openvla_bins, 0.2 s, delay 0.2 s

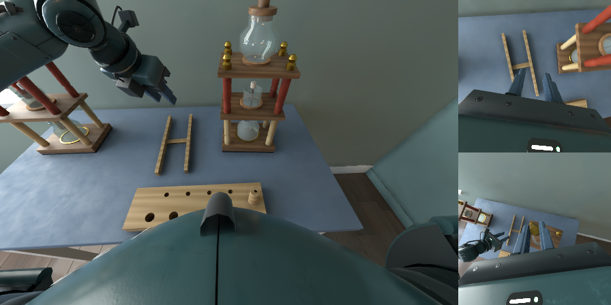R 69 -412 181, -31 7 95, 87 -38 31, 19. L -169 -142 397, 15 19 97, 95 22 -19, 36. Base. Head -3 50. Camera 432, 0 -64 -77

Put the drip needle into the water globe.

128 130 131 128 128 128 34 128 128 128 128 128 128 83 128 128 128 128 128
